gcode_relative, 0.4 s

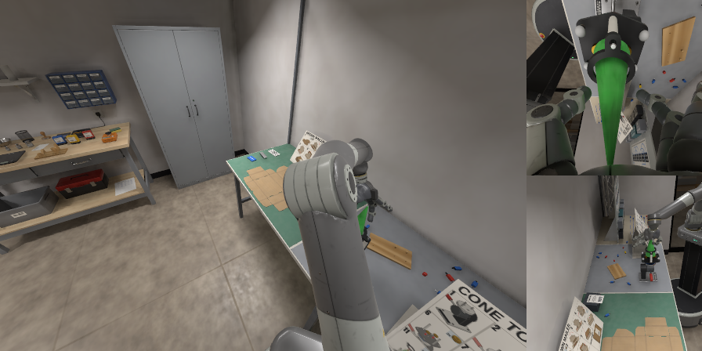R 541 -68 338, -28 -34 -90, 73 -68 3, 74, tips 0 -50 176, 30 125 157, 0 47 178, -30 125 157. Base. Camera 23 181 904, 75 22 -62, 28 -96 0

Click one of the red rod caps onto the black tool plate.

G91 G1 X-8.0 Y-71.3 Z24.4 A4.5 B-4.2 C2.0 S45.7
M100 (thumb) 0.0 14.2 0.1
M100 (middle) 0.0 -14.9 0.1
